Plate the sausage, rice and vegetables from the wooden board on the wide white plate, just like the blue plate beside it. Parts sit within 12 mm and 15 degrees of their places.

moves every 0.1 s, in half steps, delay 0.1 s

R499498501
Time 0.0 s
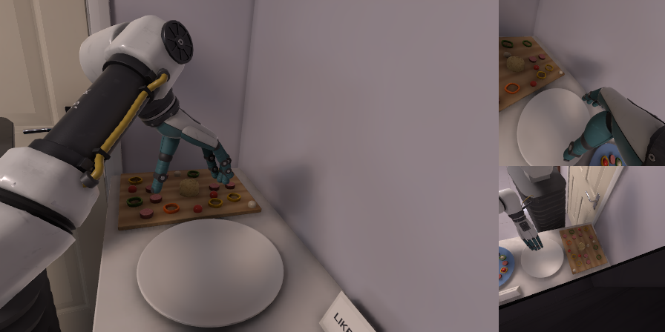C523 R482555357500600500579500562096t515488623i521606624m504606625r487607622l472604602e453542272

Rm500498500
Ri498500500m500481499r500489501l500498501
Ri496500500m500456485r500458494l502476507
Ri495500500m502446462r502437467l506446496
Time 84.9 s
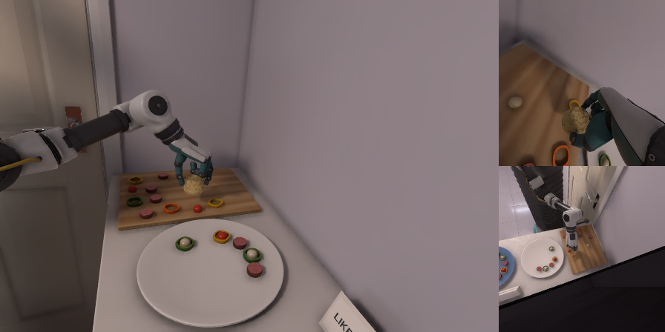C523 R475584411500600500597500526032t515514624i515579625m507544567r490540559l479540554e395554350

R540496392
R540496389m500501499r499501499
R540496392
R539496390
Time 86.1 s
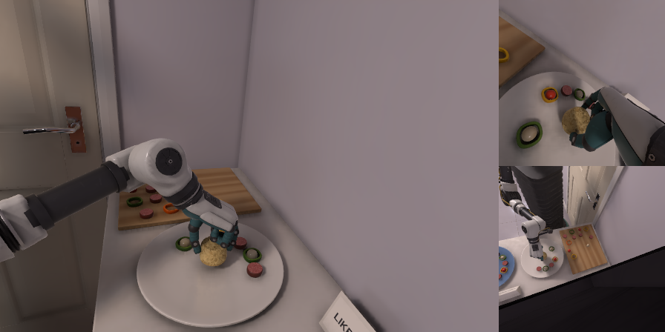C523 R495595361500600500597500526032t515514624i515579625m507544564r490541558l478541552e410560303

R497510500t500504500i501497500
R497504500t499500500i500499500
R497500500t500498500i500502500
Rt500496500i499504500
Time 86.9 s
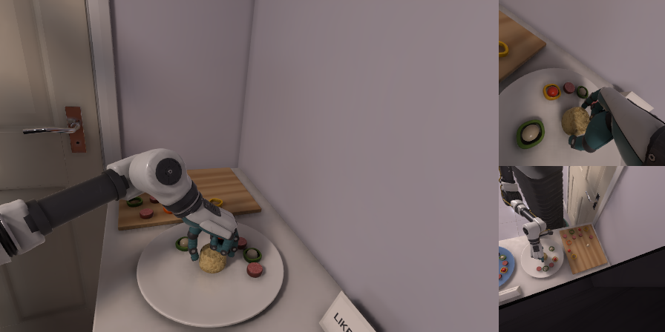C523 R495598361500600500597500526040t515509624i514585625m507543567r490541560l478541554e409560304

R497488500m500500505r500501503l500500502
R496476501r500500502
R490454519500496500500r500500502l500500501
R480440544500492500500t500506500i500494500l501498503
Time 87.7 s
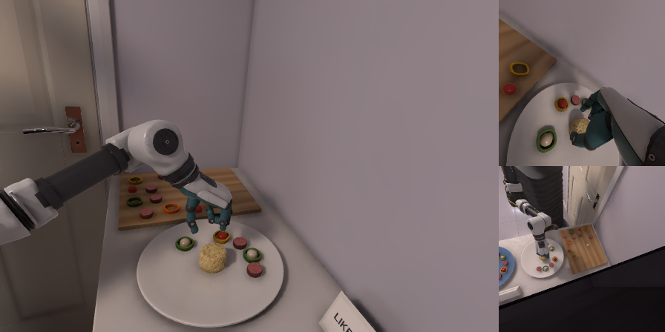C523 R490588373500600500595500532026t515518624i514575625m507544574r490540566l479539560e408561314

R454496614500484500500t500502500
R454496611500484500500t501502500i501495500r500500499l500501499
R454496611501486499500t500499500i500499500r501500500l500501500
R453496612501486499500t500501500r500500501
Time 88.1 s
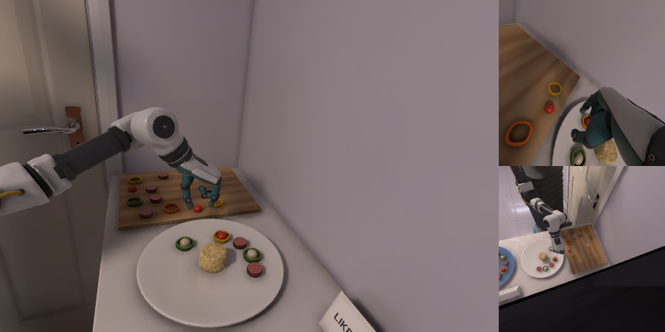C523 R482588395499600500591501542021t515521624i515571625m507544574r490540566l478539560e401560334

R453498612500486500500r500500501
R452496615500484500500t500501500i500501500
R454496614500486500500
R455496612501486499500
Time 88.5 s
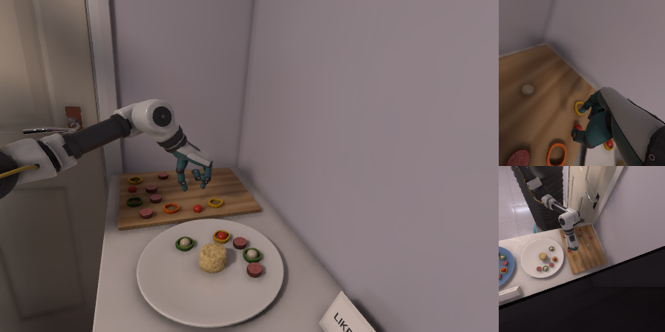C523 R473588416499600500587501550020t515522624i515572625m507544574r490540566l478540560e396554350

R456500607501486499500
R459504598501486499500
R467508575500490500500
R479510548500494500500
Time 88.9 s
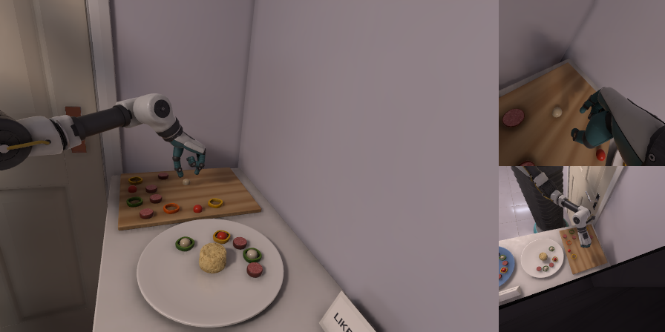C523 R465588437500600500581500558021t515522624i515572625m507544574r490540566l478540560e393545363

R489510523501496499500
R492508509
R496504501
R497502500
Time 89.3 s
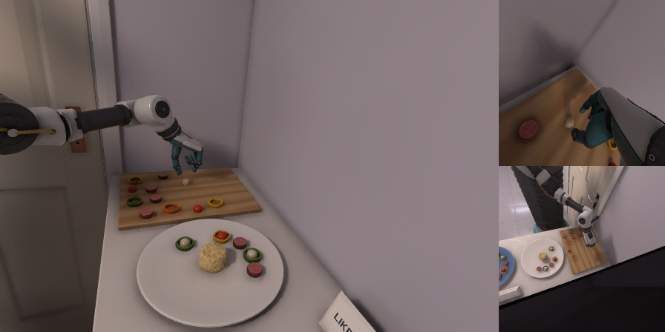C523 R463591444500600500579500561021t515522624i515572625m507544574r490540566l478540560e393541367

R497500500500500500500
hold
hold
R497510500
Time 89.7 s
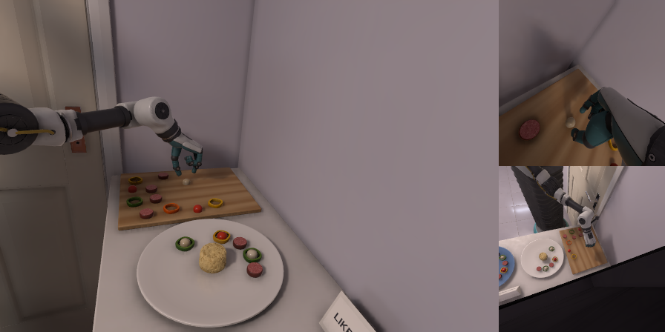C523 R463592444500600500579500561021t515522624i515572625m507544574r490540566l478540560e393541367

R497524503
R497536503t500505499i500495499m500500499r500500499l501500499
R497534500t500505500i500495500m499500500l501499500
R496524498
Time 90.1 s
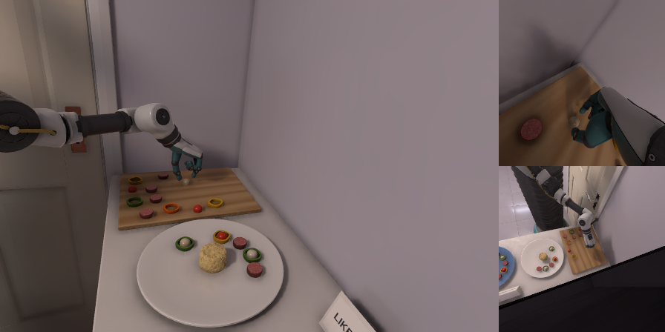C523 R463597445500600500579500561017t515524624i515569625m507544573r490540566l479539559e394540367

R496510498t500503500i500497500m500500501
R497500500t500504500i500495500
Rt500504500
Rt500504500i500495500
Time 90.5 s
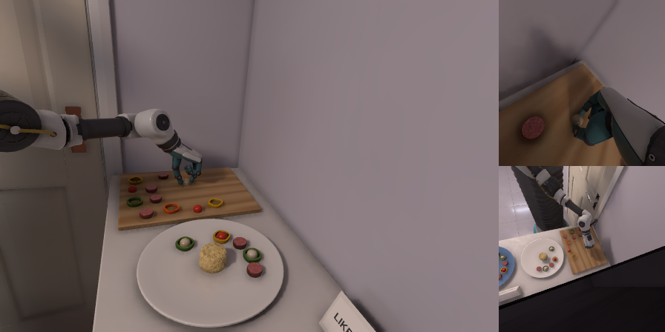C523 R463600445500600500579500561010t515529624i515565625m506543574r490540566l479539560e394540367

Rt500499500i500499500
Rt500504499i501495499m500500499r500500499l500501499
R497492500t500505498i501494498m500500497r500500497l500500497
R496484498t501507498
R499466490m500500497r500500497l500500497
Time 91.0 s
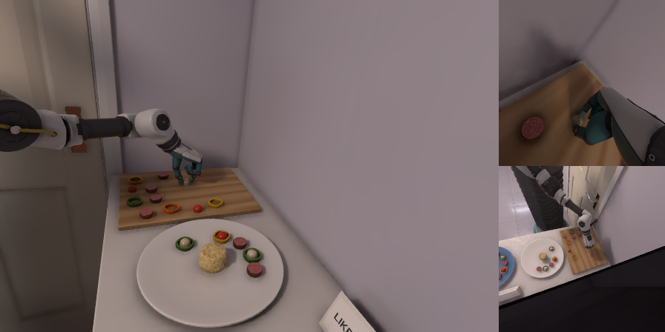C523 R463600445500600500579500561008t515530624i515563625m507543573r490540564l479539558e394539367

R503446476m500500497r500500497
R511440452m500500497l500501498
R518450427t500505499m500500497r500501498
R524470404500502500500
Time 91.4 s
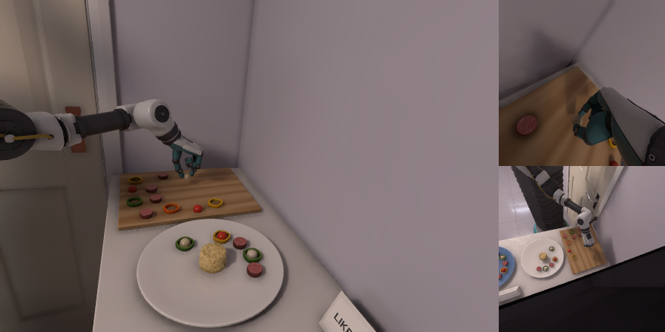C523 R464591441500600500580500561007t515530624i515563625m507544569r490540561l479539555e393544364

R528482390
R529490383
R531494384m500500499r499501499l500501499
R532496383499502501500
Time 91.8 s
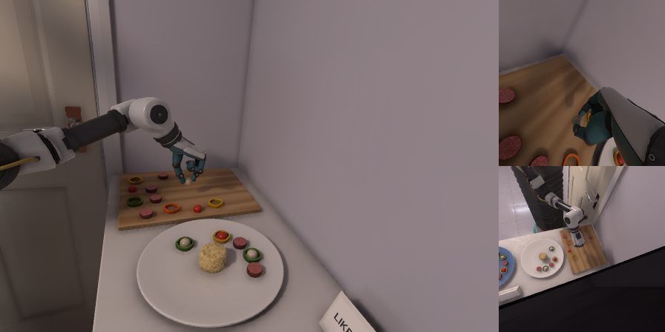C523 R469588421500600501580499560008t515530624i515563625m507544567r490541560l479540555e394555351

R531498381
R531496381
R529496383
R531496381
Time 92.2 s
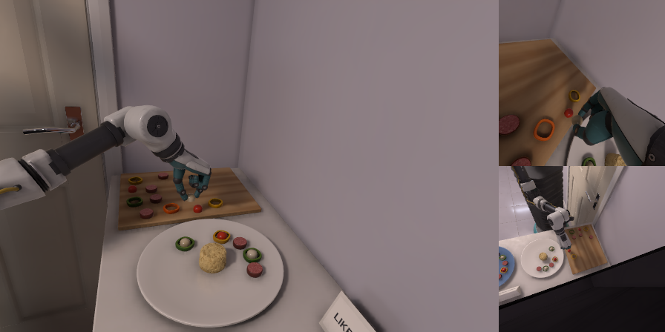C523 R476588398500600500581500559008t515530624i515563625m507544566r490542559l478541554e399561333

R531496381500502500500
R531496381
R531496381500502500500
R531498381
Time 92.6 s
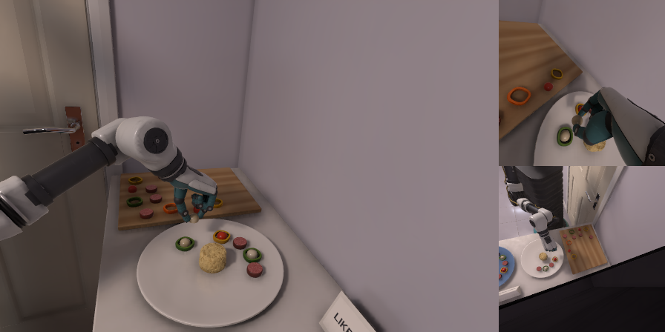C523 R482588375500600500581500559008t515530624i515563625m507544566r490542559l478541554e406562308

R531498384500502500500
R531504384
R529514388
R524530406
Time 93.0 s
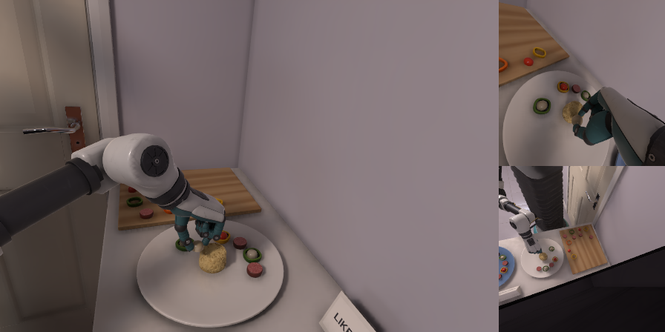C523 R488588353500600500582500558008t515530624i515563625m507544566r490542559l478541554e415550279

R516546434
R508550466500502500500
R503544489
R500530500
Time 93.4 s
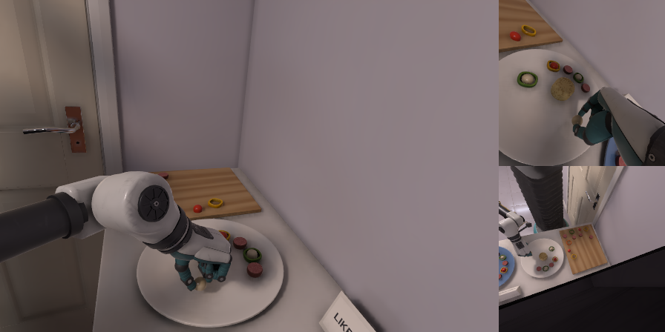C523 R492596339500600500582500558008t515530624i515563625m507544566r490542559l478541554e416541266

R499518501
R499508501t500503500i500497500
R500504500t499500500i500499500
R499502501t500498500i500502500
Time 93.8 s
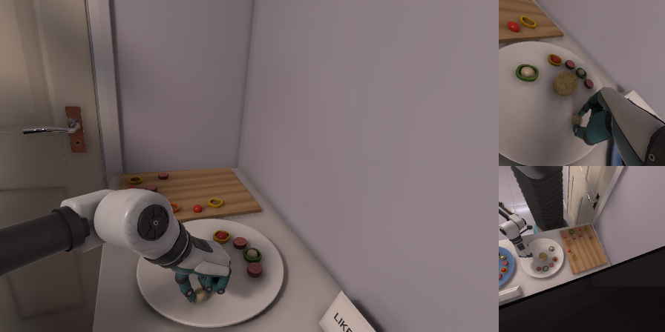C523 R492601338500600500582500557008t515530624i515563625m507544566r490542559l478541554e414544269

Rt500496500i500504500
Ri500504500
Rt500497500i500503500m500500502r500500501l500499501
Ri500502500r500498503l500500502
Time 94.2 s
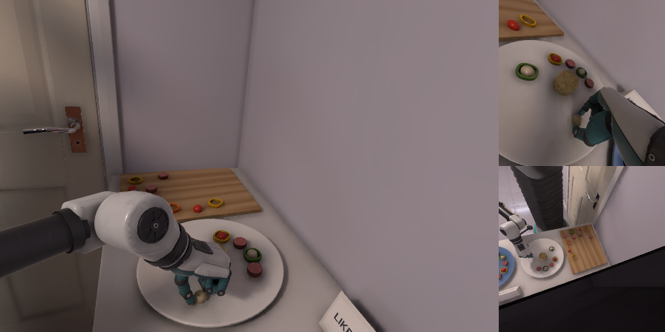C523 R492602338500600500582500557013t515527624i515566626m507544566r490542559l478541554e414545269

Rm500500502r500498504l500500503
Ri500501500m500500502
Rm500500502r500500502
R500498503m500500502r500500502l501500501
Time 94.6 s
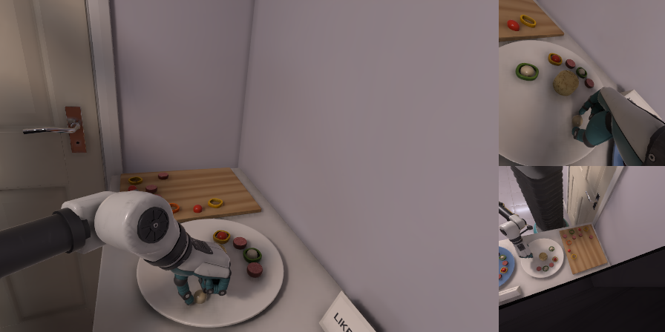C523 R492602338500600500582500557016t515525624i515569626m507543569r490540563l478541557e414545269

Rm499500502
Rm499500502r500500502l500500501
R499496501m500500502l500499501
Rm500500502
R499494501m500500502
R499488501l501500501
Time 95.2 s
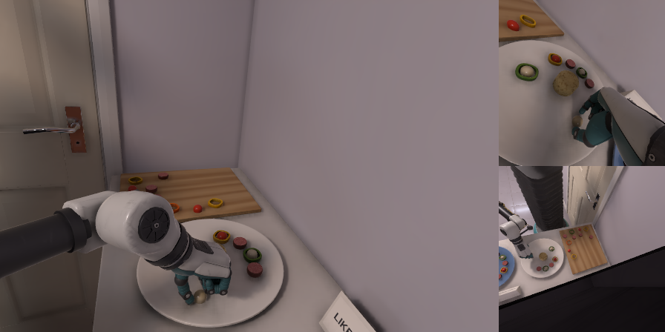C523 R492602339500600500582500557016t515525624i515569626m506543572r490540566l478540558e414545269

R496476504500498500500
R489450515500494500500l501499501
R480430531500486500500t501494500i500506500
R464432562500480500500t501491500i500508500
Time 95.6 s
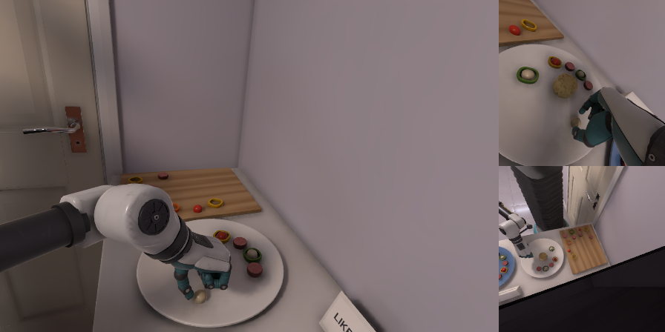C523 R492598340500600500581500558016t515525624i515569626m506543574r490540566l479540559e415543268

R450452585500478500500t500492500
R439474603500476500500
R437486607500476500500
R437494607500476500500
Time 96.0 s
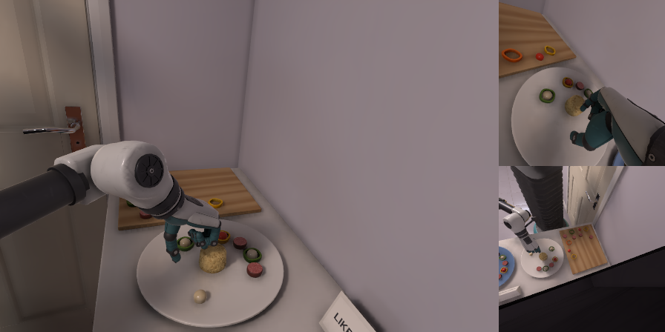C523 R483588353500600501572500569029t515516624i515577626m506543574r490540566l479539560e415547275

R437496607500476500500
R437498604500476500500
R436498605500474500500
R436498605500474500500
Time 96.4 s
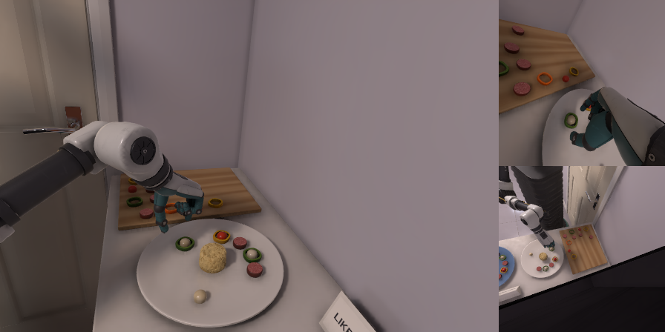C523 R472588374500600500561500580029t515516624i515577626m506543574r490540566l479539560e406561297

R437498604500476500500
R436496605500476500500
R436498603500476500500
R439500600500476500500
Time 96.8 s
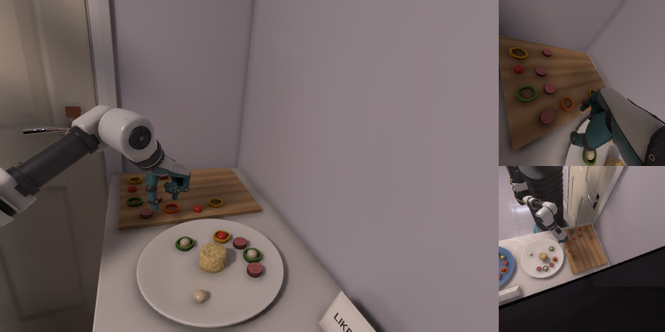C523 R460588394500600500546500589029t515516624i515577626m506543574r490540566l479539560e396566320

R444504590500478500500
R458508570500484500500
R471512545500490500500
R483510523501494499500
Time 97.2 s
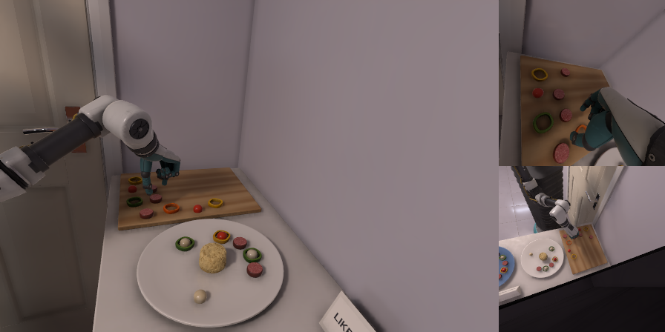C523 R450589411500600500533500594029t515516624i515577626m506543574r490540566l479539560e388564337

R491508508
R496506501500498500500
R496504501
hold
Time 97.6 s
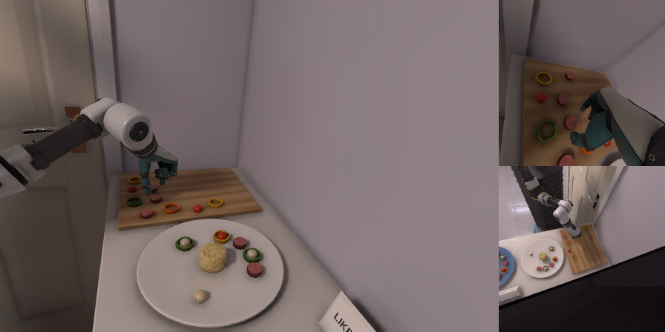C523 R448591414500600500531500595029t515516624i515577626m506543574r490540566l479539560e386563339

hold
hold
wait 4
R497496497
hold
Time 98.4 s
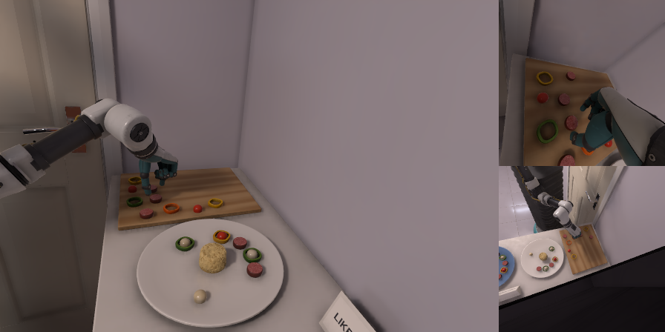C523 R448592414500600500530500595029t515516624i515577626m506543574r490540566l479539560e386563339

hold
hold
R497512500
R497526500t500502500i500499500
R496538498t500507499i500495499m500500499r500501499l500500499
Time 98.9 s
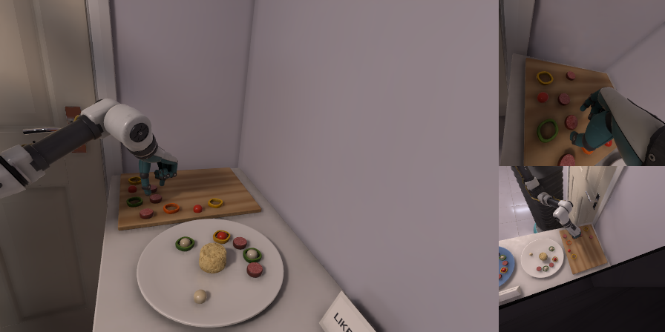C523 R448592414500600500530500595029t515516624i515577626m506543574r490540566l479539560e386564339

R499534499t500505500i500495500m500500501r500501500l500501500
R499524499t500504500i500496500l500500501
R497510500t500503500i500496500l500500501
Rt500503500i500495500
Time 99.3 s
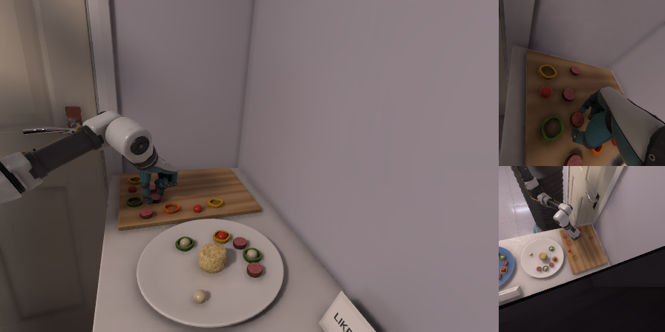C523 R448599414499600500530500595021t515521624i515573625m506543574r490540566l479539560e386564338

R497498500t500503500
Rt500503500i500496500
Rt500500501i500499500
Rt500504499i500495498m500500498r500500498l501500498
R497492500i500495499m500500497r500500497l501500497
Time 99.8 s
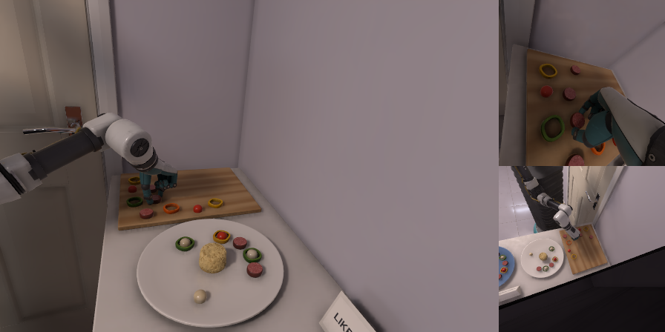C523 R448600414500600500530500595017t515524624i516569626m506543575r490541566l478539560e386564337

R499486499t500506499i500494499m500500497r500500497
R505466493501498499500m500500497r500500497l500500497
R518444481501492499500m500500497r500500497
R539436465500488500500m500500497l500501498
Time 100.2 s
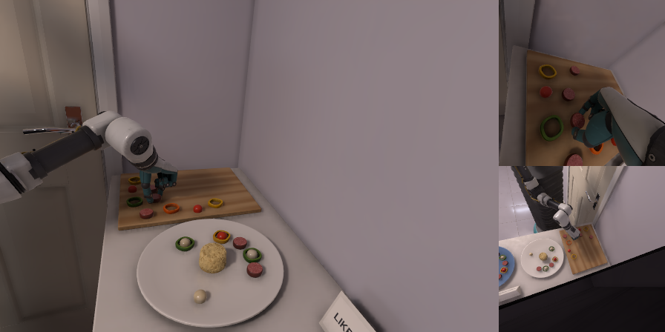C523 R448598414500600500530500595016t515525624i515567625m506543571r490540563l479539557e386564337

R563446447500484500500
R579468435500484500500m500501498r500501498l500501498
R585484427500482500500
R585492427500482500500
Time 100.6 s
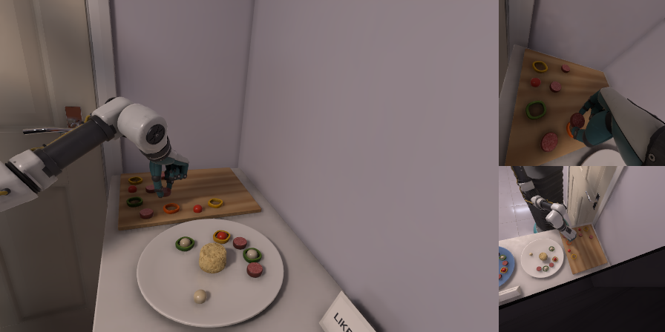C523 R459588405500600500521500598015t515525624i515567625m506544568r490541560l478540554e400562330

R585496427500482500500
R583502428500484500500
R582512430500484500500
R570528440500486500500
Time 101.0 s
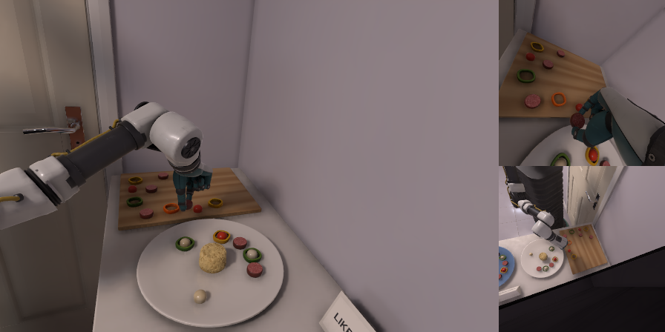C523 R476588391500600500509500600016t515525624i515567625m506544567r490541559l478541553e415555318

R552546456500488500500
R528552475500490500500
R509544489
R499528499
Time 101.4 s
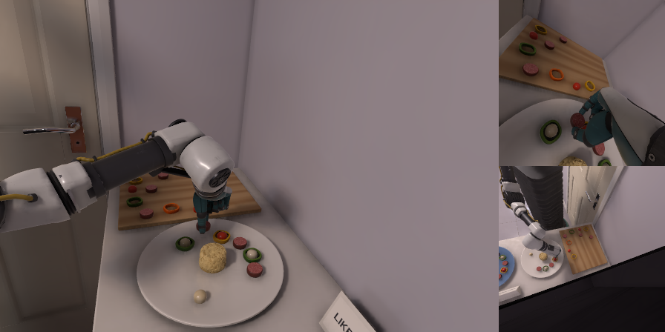C523 R487596382499600500501500600016t515525624i515567625m506544567r490541559l478541553e422550315

R494518500
R496510498t500503499i501497499
R497506500t500499500i500499500
Rt500498500i500502500
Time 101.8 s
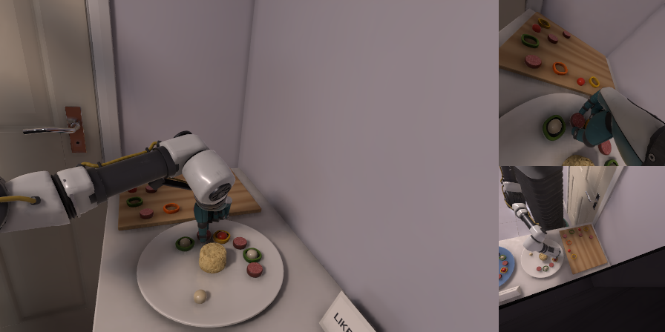C523 R487601381499600500500500600016t515525624i515567625m506544567r490541559l478541553e422550316

Rt500496500i500504500
Rt500496500i500505500
Ri500504500m500500501r500500501l500500501
Rm500499504r500500503l500500502
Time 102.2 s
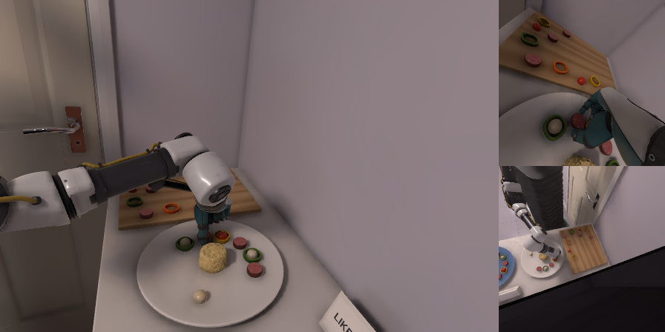C523 R487602382499600500500500600022t515521624i515571625m506544567r490541559l478541553e422550317

Ri500501500m500499505r500500504
R496486498i500501500m500500505l500500502
R494474500r500500502
R485448508499494499500m500500502r500500502l500500502
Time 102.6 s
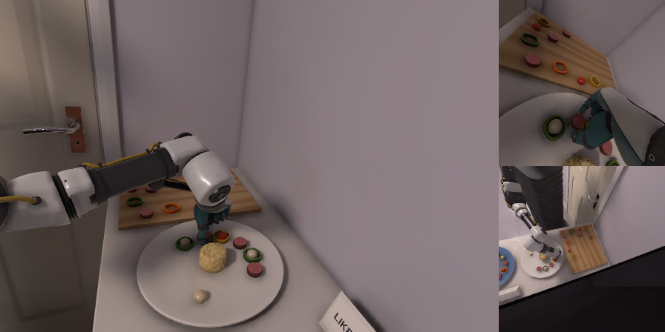C523 R487601382499600500500500600024t515519624i515574625m506543572r490541563l478541555e422550317

R470430521500488500500t500501500r500499503l501498504
R444430539500482500500t500506499i500495499m500500499r500499501l501499502
R420448555500480500500t500501500i499500500m500500501r500500501l501499502
R404472567500478500500t500504500i500496500m500500499l501500500
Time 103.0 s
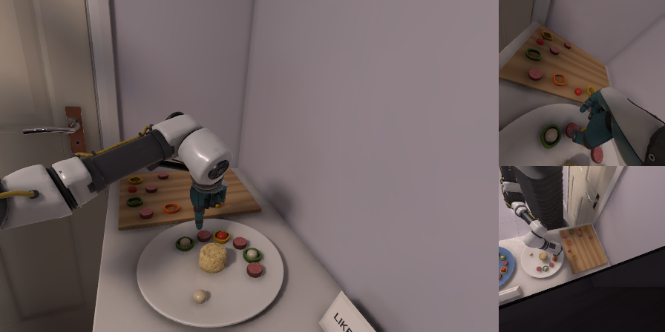C523 R483591385500600500493500600022t515521624i515573625m506543574r490540565l479539559e422550316

R401486569500478500500t500499500i500501500m500500501r500500501l500500501
R400494571500476500500t500499500
R403496568500478500500i500501500
R401496569500478500500
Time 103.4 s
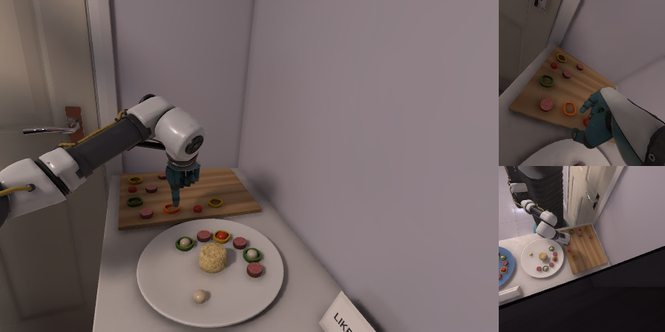C523 R464588398500600500479500598020t515522624i515572625m506543574r490540566l479539560e413555325

R400498568500478500500
R398498569500476500500
R401498569500476500500
R407498567500478500500
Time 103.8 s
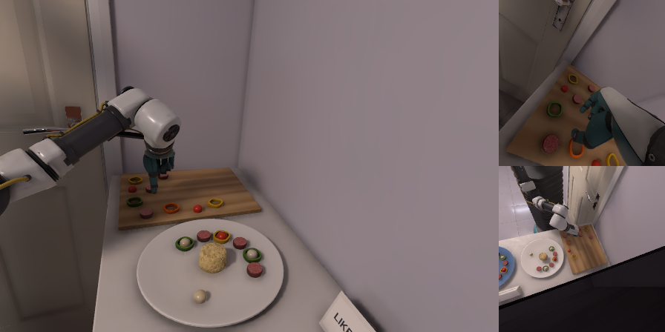C523 R446588411500600500465500594021t515522624i515573625m506543574r490540566l479539560e401558338

R416504559500482500500
R437510543500486500500
R457512527500490500500
R478512512500494500500
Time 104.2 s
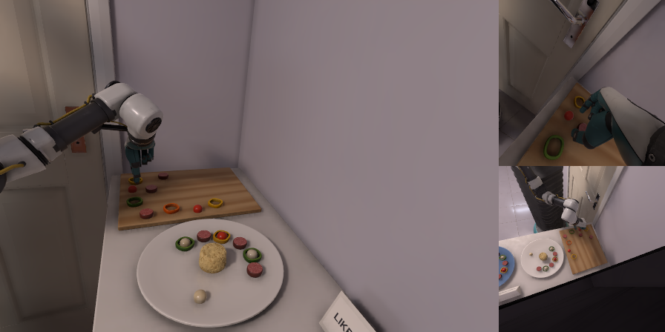C523 R430589423500600500453500588021t515522624i515573625m506543574r490540566l479539560e390557349

R488508505
R496504501500498500500
R496502501
hold
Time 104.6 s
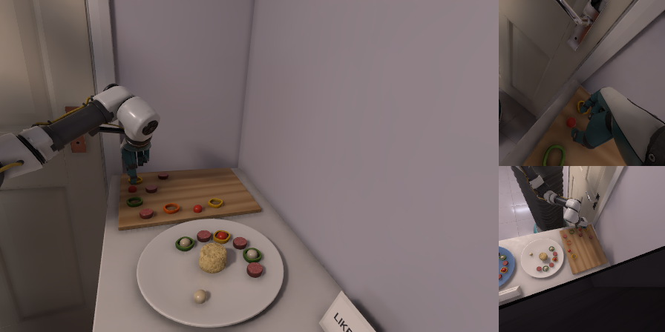C523 R427591424500600500450500587021t515522624i515573625m506543574r490540566l479539560e388557350

hold
hold
R497512500
R496526501t500503500i500497500
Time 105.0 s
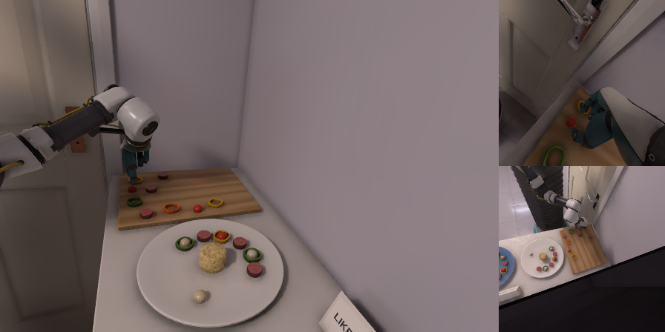C523 R427592425500600500450500587021t515522624i515573625m506543574r490540566l479539560e388557350

R494538500t500504500m500500499r500500499l500500499
R497534500t500504500i500497500m500501500r499500500
R497524500t500504500i500496500r499500500
R497512500t500503500m500500501r500500501
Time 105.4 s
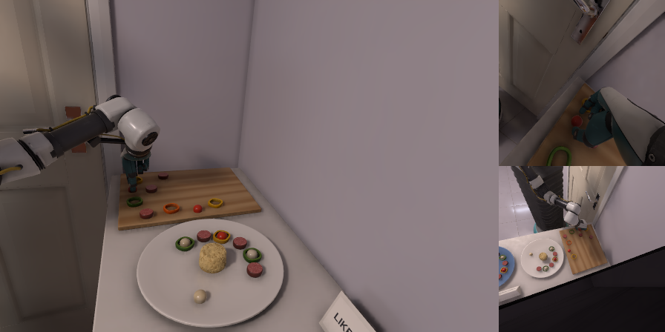C523 R427599425500600500450500587016t515526624i515570625m506544574r490540566l478539559e387558350

Rt500503500i500496500r501500500l501500500
Rt500503500i500496500
Rt500504500i500496500
Ri500496500
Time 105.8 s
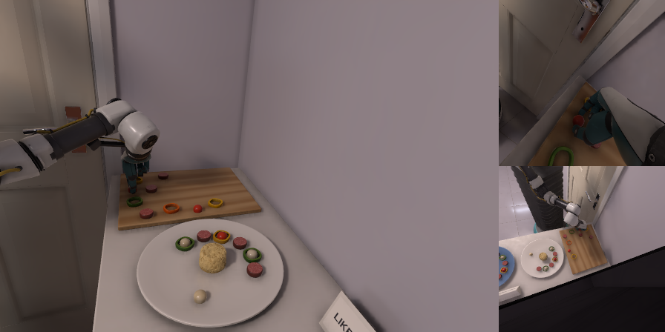C523 R427600425500600500450500587010t515529624i515565625m506543574r490540566l479539559e387558349

Rt500501500i500498500
R499492499t501504499i501495499m500500497r500500498l500500498
R499484499i501495498r500500497
R503466489500506500500t500507498i500493498m500500497l500500497
R513442475500516500500i500494499m500500497r500500497
